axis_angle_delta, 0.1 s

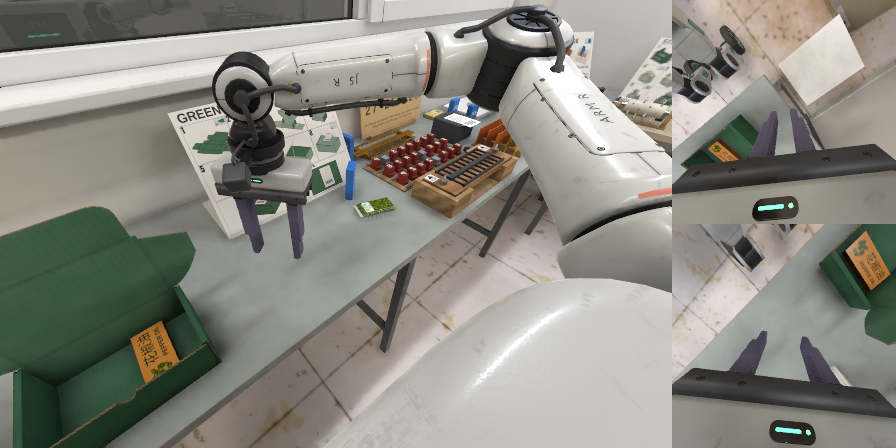R 457 -172 126, 0 0 -100, 75 67 0, 62. L 424 347 152, -1 -1 -100, 45 89 -1, 24. Base. Head -38 42. Camera 136 -51 475, 59 -46 -67, -61 -79 0

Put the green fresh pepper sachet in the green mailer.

right position: 1.2 -5.3 0.5; rotation: -0.04 0.03 -1.00 10.0
left position: 0.0 0.0 0.0; rotation: 0.90 0.21 0.39 0.2
base: 0.0 0.0 0.0
